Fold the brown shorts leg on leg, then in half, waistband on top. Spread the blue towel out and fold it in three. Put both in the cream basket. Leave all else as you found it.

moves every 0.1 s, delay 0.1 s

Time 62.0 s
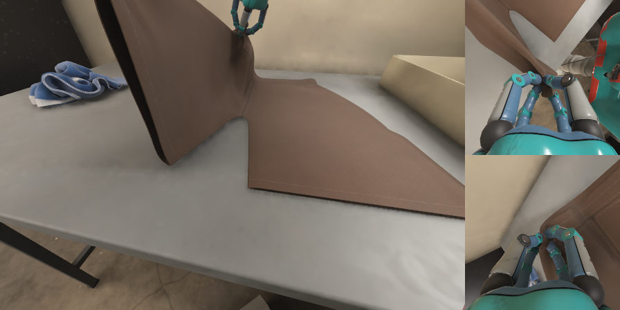C540 R504514397478580556471549418003t500497623i513500622m500514621r492500624e578471332 L466489299538592491590461479002t500510622i511500621m500494623r490500623e398462254 E471540

R470499499500495500500 L488499492500495500500 B500477477
R470498498500495500500 L487498491500495500500 B500476477
R470499497501495500500 L488498491499495500500 B499475480
R470499496501495499500 L488498490499495500500 B499474480
R474498496500496499500 L490498490500496500500 B499474476
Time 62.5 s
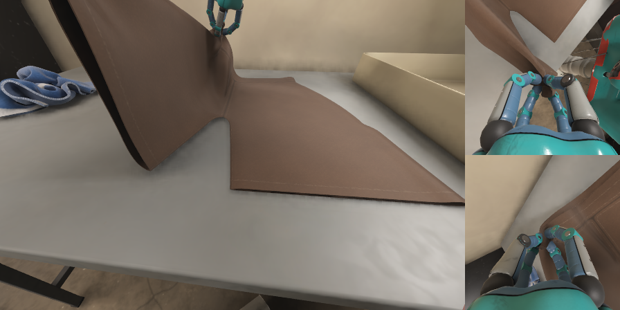C540 R488514397473580554479550416003t500497623i513500622m500514621r492500624e566472334 L460489295539592495591461488002t500510622i511500621m500494623r490500623e391462249 E471540

R479499498500496500500 L492498492500497500500 B499472479
R475500496501495500500 L491499492500496500500 B499471480
R475498495501496500500 L491498490500496500500 B499470480
R475498495500496500500 L491498490500496500500 B499469484
R475498495500496500500 L490498491500496500500 B499468484
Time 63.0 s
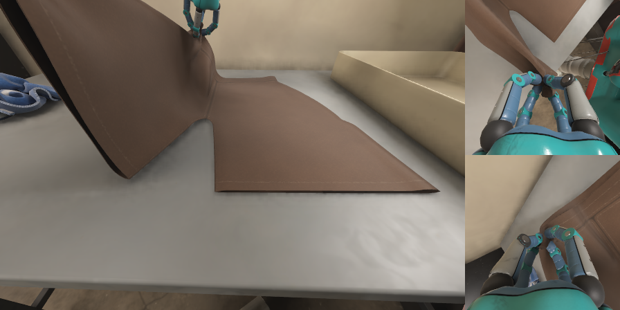C540 R473514395469580551486550414003t500497623i513500622m500514621r492500624e554473334 L454489291539592498592461495002t500510622i511500621m500494623r490500623e385463243 E471540

R478498495501496500500 L492498491500496500500 B498467484
R480499495501497500500 L494498492500496500500 B498467485
R482498494501497500500 L494498492500497500500 B498466482
R487499497500497500500 L496499494499498500500 B498465486
R483500495500497500500 L494499493499497500500 B498464489
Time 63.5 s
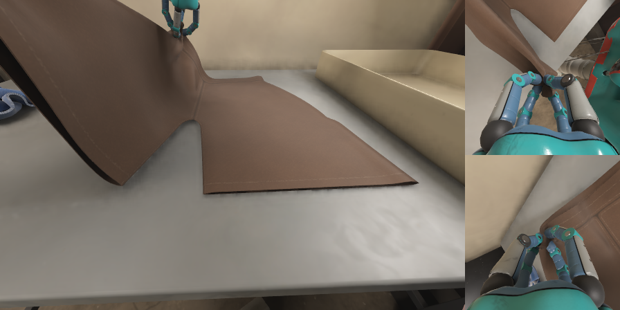C540 R461514392465580549492550414003t500497623i513500622m500514621r492500624e544473332 L450489287539592501592461502002t500510622i511500621m500494623r490500623e380463238 E471540

R483498494501497500500 L494498491500497500500 B498464488
R486498495 L496498493500498500500 B498463490
R488498496500498500500 L496498495500498500500 B497463492
R489498496500498500500 L497498494 B497462493
R491498496500498500500 L498498494500499500500 B497462492
